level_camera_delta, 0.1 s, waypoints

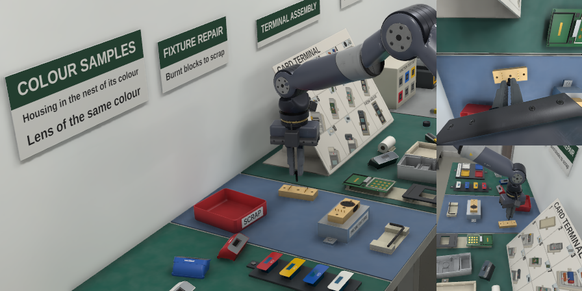R 137 722 1609, 0 100 0, 96 -1 -29, 9. Base. Camera 792, -3 37 93, 100 7 0

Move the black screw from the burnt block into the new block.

R500503499500500500491 B500500500
